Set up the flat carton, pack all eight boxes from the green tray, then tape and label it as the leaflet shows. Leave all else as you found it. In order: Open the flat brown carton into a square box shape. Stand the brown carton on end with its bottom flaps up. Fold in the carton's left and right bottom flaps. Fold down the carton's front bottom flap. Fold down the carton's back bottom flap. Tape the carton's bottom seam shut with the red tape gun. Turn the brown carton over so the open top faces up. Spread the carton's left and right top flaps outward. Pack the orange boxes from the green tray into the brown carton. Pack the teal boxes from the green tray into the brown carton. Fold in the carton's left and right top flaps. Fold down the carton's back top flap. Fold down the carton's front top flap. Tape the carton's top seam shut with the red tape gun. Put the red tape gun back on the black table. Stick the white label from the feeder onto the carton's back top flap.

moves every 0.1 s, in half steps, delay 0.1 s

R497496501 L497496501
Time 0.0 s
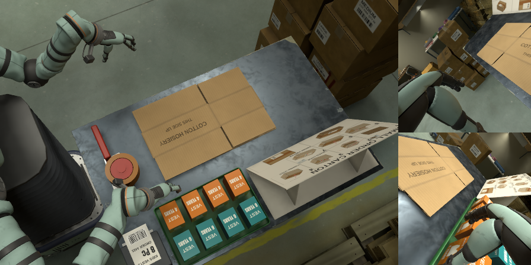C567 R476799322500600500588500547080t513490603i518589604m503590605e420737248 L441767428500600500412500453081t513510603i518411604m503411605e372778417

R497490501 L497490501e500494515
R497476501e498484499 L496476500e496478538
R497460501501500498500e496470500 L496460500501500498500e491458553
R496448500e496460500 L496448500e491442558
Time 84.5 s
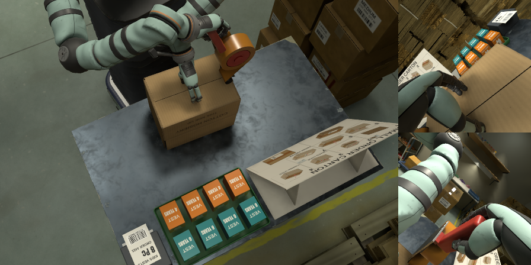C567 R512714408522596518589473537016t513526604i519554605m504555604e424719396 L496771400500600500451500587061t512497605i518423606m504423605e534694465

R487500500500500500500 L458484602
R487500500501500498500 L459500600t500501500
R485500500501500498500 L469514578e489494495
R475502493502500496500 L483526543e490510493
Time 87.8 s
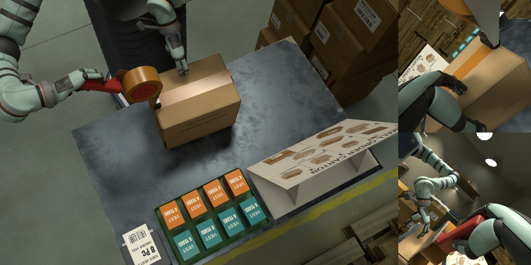C567 R438723377554579531572438531016t513526604i519554605m504554604e367736409 L486772422501600498451502587064t513499605i518423605m504422605e534689465

L516478470505504504500
L528478440502510501500m499500500
L535488419500514500500m500502499
L537500420498512499500
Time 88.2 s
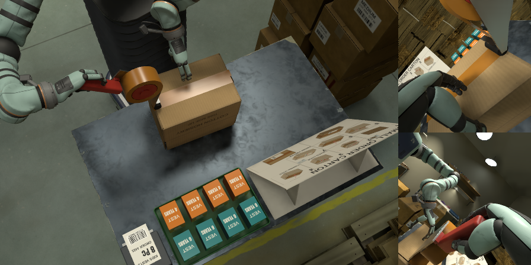C567 R438723377554579531572438531016t513526604i519554605m504554604e367736409 L490769412500600500456500590064t513499605i518423605m503421606e537689467

R499500502499500502500 L531510433497510501500m501501499
R489504495504500495500 L518518462497508501500
R477510487508500486500 L506522487
R469518486511500476500 L500514500
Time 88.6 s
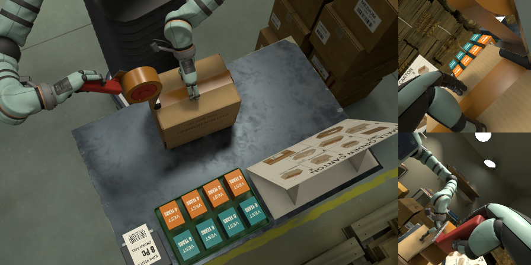C567 R437724376556577532571436530016t513525604i519554605m504554604e367736410 L496772400500600500461500592063t513499605i518423605m503423605e537694467

R465524486512502468500 L498514504
R461524484515502467500
R461524484515500467500 Lm501497501
R459522483514500469500 Lt501498500
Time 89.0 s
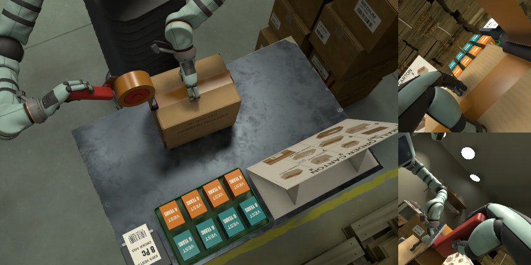C567 R429728373571559538555420522016t513525604i519553605m504553604e366742414 L496772400500600499461501592064t512500604i518423605m503424605e537695467

R459520483513500473500t505533484i498476488 Lm501496501
R466530487509500480500 Lt501497500
R479540493506500487500m500490496 Lm501495501
R497532501 Li500499500
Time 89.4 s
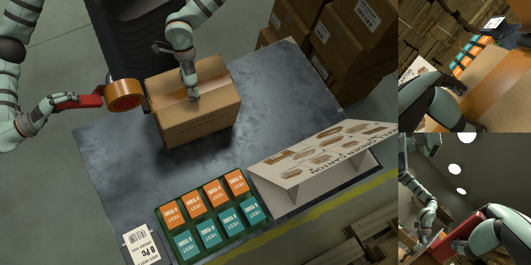C567 R420736369581540543538409514016t515524604i518552605m504552604e367744415 L496772400500600499461501592064t512500604i518423605m503424605e537695467

R515514507500500500500 Lt502496501m502495502
R524498511t501534484i500477489 Lm502495502
R524488511 Lm502495502
R520486509502500496500e515516507 Li500501500
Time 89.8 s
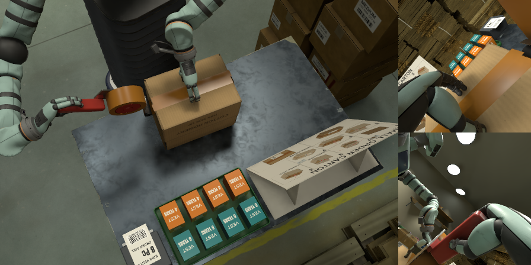C567 R423739370581541543538409514015t517523604i515552605m503550604e368746416 L496772400500600499461501592064t512499604i518422605m503423605e537695467

R516486508503500495500t500534484i502479490m501493496 Lm501495501
R514492504
R512496503
R509496504t500535483 Lt503498500m501498501
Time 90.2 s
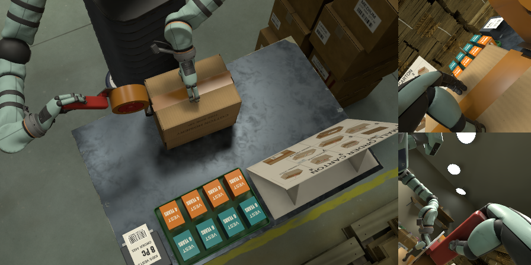C567 R425737371581541543539409514016t515522604i517551604m504550604e369747417 L496772400501600499462501592064t511498605i518423605m503420605e537695467

hold
R504498502503502493500 Lt504498500m501499501
R502504501
R502512501504500491500 Lm501500501
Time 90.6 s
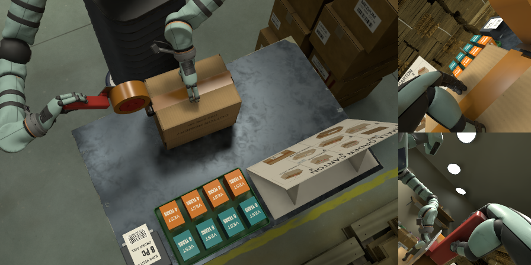C567 R425737371581541542539409514016t514522604i517551604m504551604e369748417 L496772400501600498462502592065t512499604i518423605m504420605e537695467

R500520500
R500526500504500491500 Lt504499501
R502528501 Lm500501501
R502524501502500492500 Lm500501500
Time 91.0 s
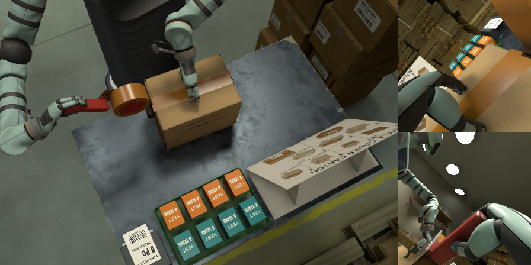C567 R425743371582538543537408512016t513522604i517551604m504551604e369748417 L496772400501600498462502592065t512499604i518423605m504421605e537695467

R503514503
hold
Lt505497501m500501501
hold
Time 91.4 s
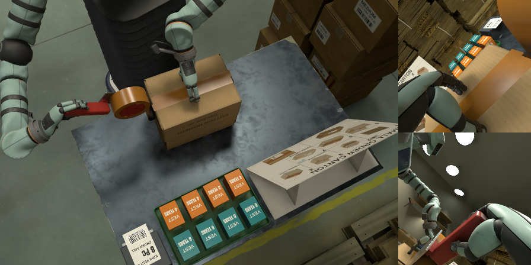C567 R424746371582538543536408512016t513522604i517551604m504551604e370748417 L496772399500600499462501592065t512500605i518423605m504422605e537695467

R504494502502500496500
R496482498497500505500
R487466494492500516500 Lt505496500
R484452492488498525500 Lm499500501
R487442494485498533500 Lt505495500
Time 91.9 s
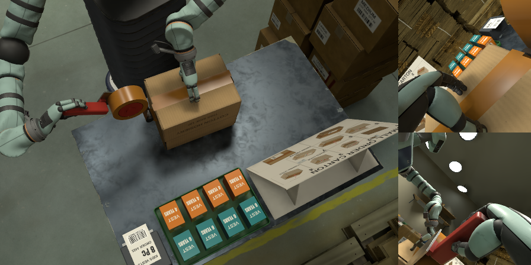C567 R422742370577549541546413517016t511523604i518551604m504552604e365743415 L496772399500600499462501593065t513501605i518423605m504422605e537695467

R500438500486500535500
R512438503486500535500e486458483
R520446500484500535500e495456478 Lt505494501
R523462493483500532500e503456475 L500512504
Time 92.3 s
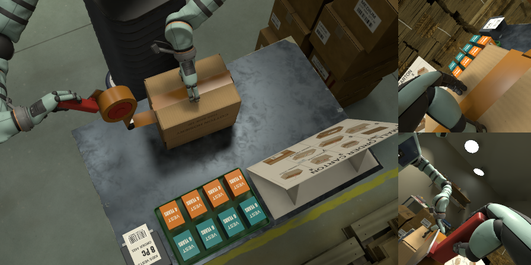C567 R422732369561571535566430526016t509523603i518551604m504553605e362735412 L496772400500600499462501593065t512500604i518423605m504422605e537695467

R529496471483500527500t508534485m500489495 L500502504
R533530451483498523500 L500490504t505494501
R536550440483498518500 L507470503m499502501
R537558438481498518500 L519450507t498501500m500501500e511458509
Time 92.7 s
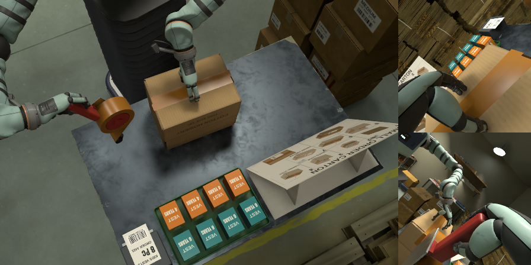C567 R428734361541588524581453535016t510524603i518551604m504554605e369724403 L496771400500600499462501592060t517495605i518423605m503422606e538693467

R538560441480498519500 L535438510t496504499e522450519
R537558442480498519500t508534484 L547432513e530458525
R537558442481498518500 L556430512
R535556448482498516500 L563430511
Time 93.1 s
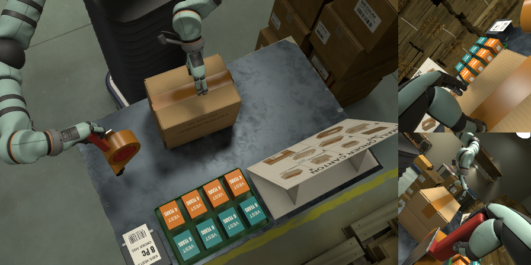C567 R436749346527596512586470542016t510524604i518551604m504554605e385720395 L504758401500600499462501592063t513498604i518423605m503423606e545682474

R524546467486498511500 L567430509
R509534491489498506500 L562434509
R489524524482500496500 L549442509
R475514555475502488500t508534484i499479490 L533456509
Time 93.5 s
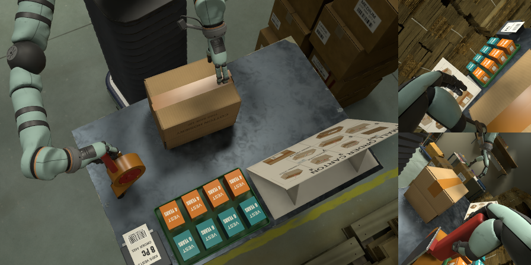C567 R440758339520598504587481546016t511524604i518552604m504553605e392719393 L517745402500600499462501592064t513499604i518423605m503423606e551676481

R462508577467502485500e381576573 L516474508
R457512588462500482500e386574591
R458518591460500482500e399568601
R462526588463500481500e416564611 L503500503
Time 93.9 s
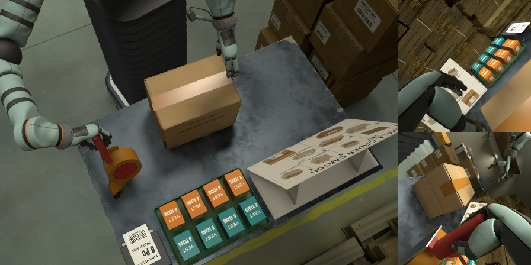C567 R432763354530592476585485550016t513524604i517552605m504553605e361738415 L521739403500600499462501592064t513499604i518423605m503423606e554673484

R464534583463500481500e436562616
R466542575462502482500e453560621
R471550564460502482500e471560621
R476558553460502482500e491556615
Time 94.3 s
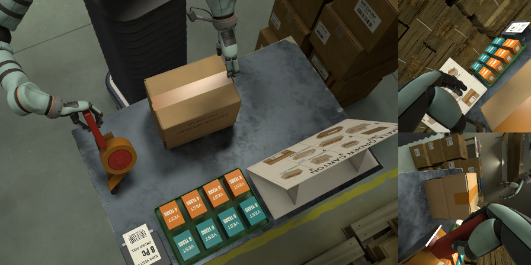C567 R425769369539579454584489552016t513524604i517552605m504553605e351748434 L522739403500600499462501592064t513499604i518423605m503423606e554673484

R480570539462502482500e512554604
R487578527465502484500e526548587
R494588517470502488500e536542565
R499594511477502494500e542538543
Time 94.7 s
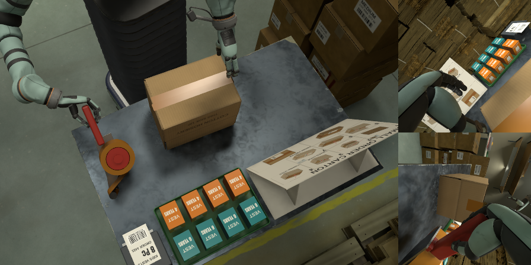C567 R421784376547557433584493554016t513524604i517552605m504553605e352759458 L522739403500600499462501592064t513499604i518423605m503423606e554674484

R504598502484502497500e544534518
R506596492491502500500e545528499
R507582490495502502500
R509562491497502503500
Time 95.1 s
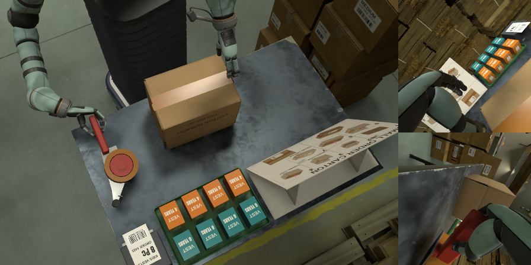C567 R422808375548545424585498553016t510524604i517552605m504554604e364768462 L522739403500600499462501592064t513499604i518423605m503423606e554674484

R504532495
R503508499
hold
hold
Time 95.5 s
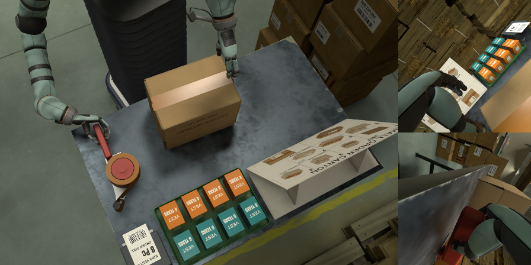C567 R423815374547544423585500552016t513524604i517552605m504553604e367769460 L522739403500600499462501592064t513499604i518423605m503423606e554674484

R499496502502502501500
hold
Rt503518494i500488496m500495498
Rt501500500i500500501m500499500
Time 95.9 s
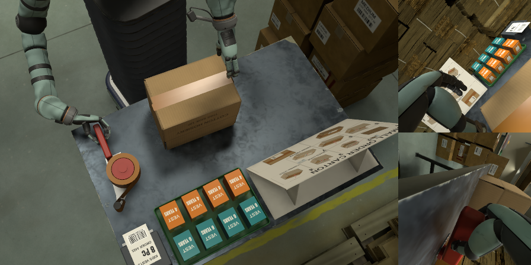C567 R423815374546544423586500551016t513524604i517552605m504553604e367769461 L522739403500600499462501592064t513499604i518423605m503423606e554674484

Rt500499500i500501500m500501500
Rt500499500i500501500m500502500
Rt500499499i500502499m500502500
Rt500498500i500503500m500503500
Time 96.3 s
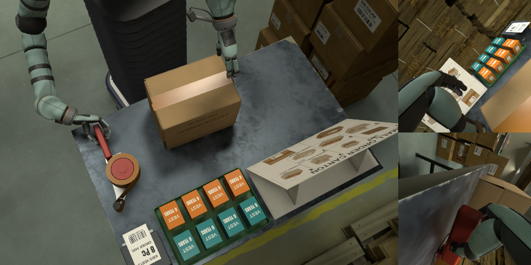C567 R422815374546545423586500551021t514521604i517555605m504555604e366769460 L522739403500600499462501592064t513499604i518423605m503423606e554674484

Rt499492500i500509500m500509501
Rt499487500i500514500m500515501
Ri500512500m499513501
Rt500493500i500508500
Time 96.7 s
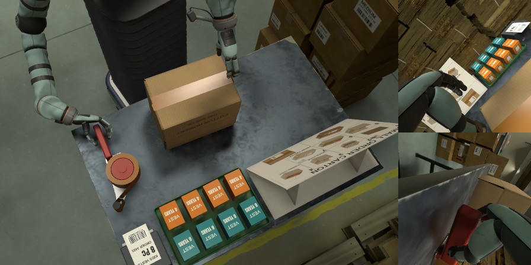C567 R423815374546545423586500551044t513511604i517567605m504568605e366769460 L522739403500600499462501592064t513499604i518423605m503423606e554674484

hold
hold
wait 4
R501490503
R500478504
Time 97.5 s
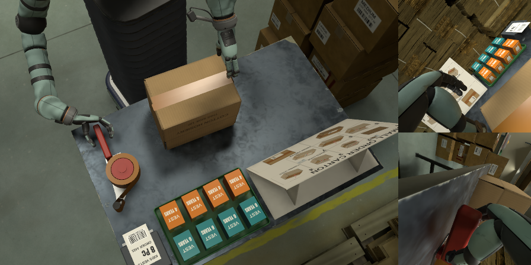C567 R423815374546545423586500551050t513508604i517570605m503571605e366769461 L522739403500600499462501592064t513499604i518423605m503423606e554674484

R499466506
R499456506
R497446505502498501500
R498432504507498503500
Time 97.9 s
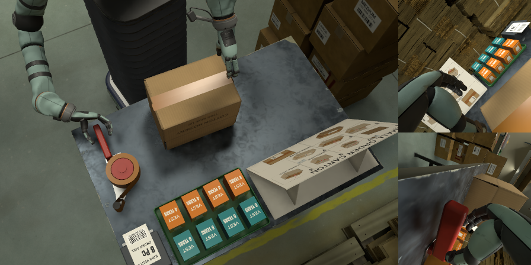C567 R422809375546545423586500551050t513508604i517570605m503571605e363768462 L522739403500600499462501592064t513499604i518423605m503423606e554674484

R502416501517498506500e463474481
R501398498524498509500e457464460
R503386497531496510500e455452440
R504382495536496512500e458442424
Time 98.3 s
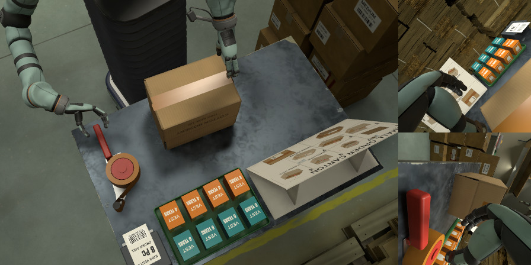C567 R422792375544556430585498552050t513508604i517570605m503571605e355761458 L522739403500600499462501592064t513499604i518423605m503423606e554674484

R509384500538496513500
R516390508540496514500
R527402519540496514500
R539414531542496515500
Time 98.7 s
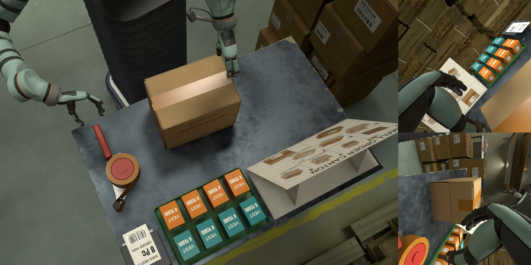C567 R424765376538580454584491553050t513508604i517570605m503571605e347744436 L522739403500600499462501592064t513499604i518423605m503423606e554674484

R546424539542496513500
R549428542542496513500
R550432545544494514500
R551434543542494515500e548472434
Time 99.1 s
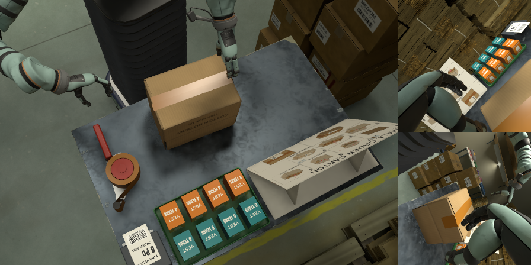C567 R434749385528594483584484552050t513508604i517570605m503571605e353734420 L522739403500600499462501592064t513499604i518423605m503423606e554674484

R546440539536496512500
R536452532531498510500
R523468522522498506500
R510484511
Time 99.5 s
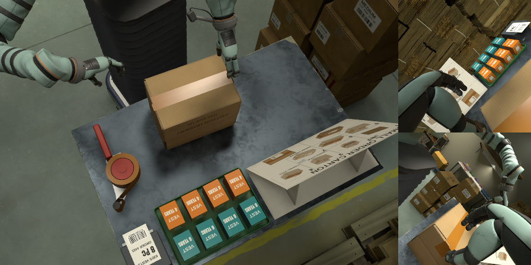C567 R443738393519598509585479549050t513508604i517570605m503571605e361730410 L522739403500600499462501592064t513499604i518423605m503423606e554673484

hold
hold
hold
hold
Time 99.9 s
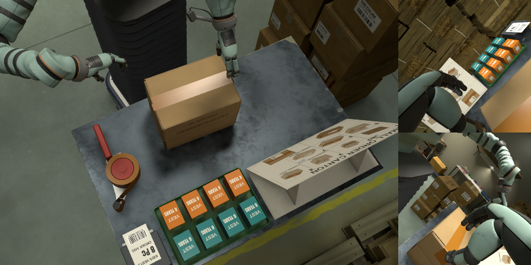C567 R443737394519598511584478549050t513508604i517570605m503571605e362731410 L522739403500600499462501592064t513499604i518423605m503423606e554673484

hold
R502498505
hold
hold
hold
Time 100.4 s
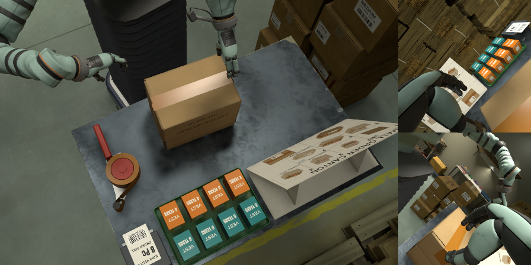C567 R443737394519598511584478549050t513508604i517570605m503571605e362731410 L522739403500600499462501592064t513499604i518423605m503423606e554673484

L499496502
L500494496494502504500
L498488486485504509500
L496478476476508513500
L493468468469512519500
